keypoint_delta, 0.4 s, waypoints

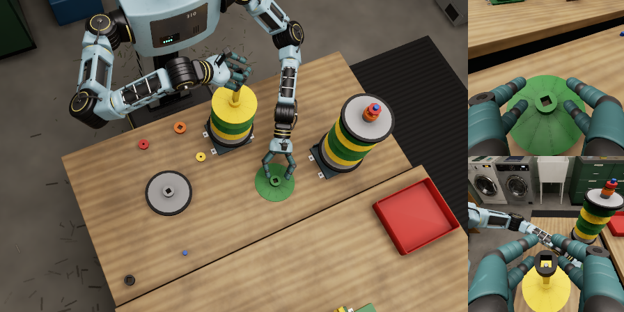R 116 1123 705, 76 51 40, 46 0 -89, 15, tips 19 -17 129, 19 14 128, -19 23 131, -19 -23 131. L 283 1529 530, -6 50 -86, -100 0 7, 53, tips 19 35 131, 19 -34 131, -19 -34 131, -19 34 131. Base. Camera 1589, 8 93 36, 100 -8 0

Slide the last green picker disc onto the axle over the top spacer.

R501544501503498496499498503t500500500i500500500m500491498r500509497 L499527484520500499481500502t500488500i500512500m500512500r500488500 B500500500
